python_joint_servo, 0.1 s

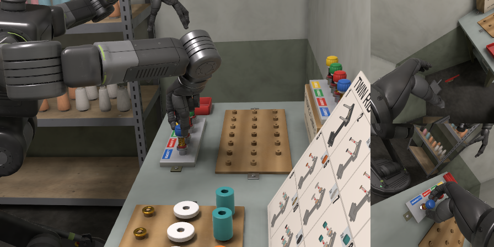R joints 127 68 -120 93 -42 79 94, 439 -320 82, 0 3 -100, -21 98 3, 29, tips 14 26 124, 24 70 126, 5 70 125, -10 43 56, -22 42 51. L joints 96 61 -55 122 73 -98 55, 468 251 196, 0 0 -100, -100 0 0, 96, tips 15 12 123, 21 -106 124, 4 -106 125, -13 -107 122, -28 -104 102. Torso joints 176. Base. Camera 363 -1309 508, 8 92 -39, 99 -12 -7
right.servo_j([2.212, 1.180, -2.099, 1.624, -0.726, 1.384, 1.644])
right.gripper.move(0.029)
right.move_thumb(0.014, 0.026, 0.124)
right.move_index(0.024, 0.070, 0.126)
right.move_middle(0.005, 0.070, 0.125)
right.move_ring(-0.010, 0.043, 0.056)
right.move_little(-0.022, 0.042, 0.051)
left.servo_j([1.682, 1.059, -0.963, 2.136, 1.280, -1.717, 0.954])
left.gripper.move(0.096)
left.move_thumb(0.015, 0.012, 0.123)
left.move_index(0.021, -0.106, 0.124)
left.move_middle(0.004, -0.106, 0.125)
left.move_ring(-0.013, -0.107, 0.122)
left.move_little(-0.028, -0.104, 0.102)
torso.move(0.176)
base.move(0.000, 0.000, 0.000)

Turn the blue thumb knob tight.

right.servo_j([2.132, 0.994, -2.061, 1.469, -0.715, 1.681, 1.206])
right.gripper.move(0.031)
right.move_thumb(0.015, 0.024, 0.125)
right.move_index(0.024, 0.071, 0.126)
right.move_middle(0.006, 0.070, 0.125)
right.move_ring(-0.010, 0.042, 0.059)
right.move_little(-0.022, 0.041, 0.054)
left.servo_j([1.681, 1.061, -0.963, 2.138, 1.280, -1.715, 0.955])
